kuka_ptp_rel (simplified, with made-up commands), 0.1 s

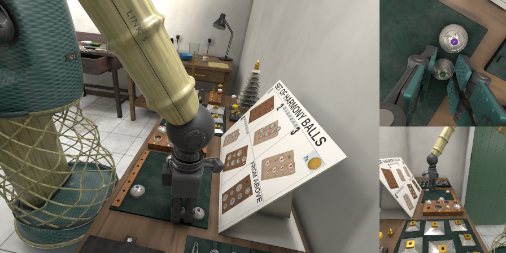R joints 134 28 1 106 -41 -30 9, 693 -412 25, 0 0 -100, 12 -99 0, 26. Torso joints 577. Camera 705 -696 429, -4 86 -52, 99 10 8

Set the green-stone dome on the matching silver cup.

PTP_REL {A1 0.41, A2 0.00, A3 -0.08, A4 0.19, A5 0.06, A6 -0.18, A7 -0.04}
GRIP(20.0)
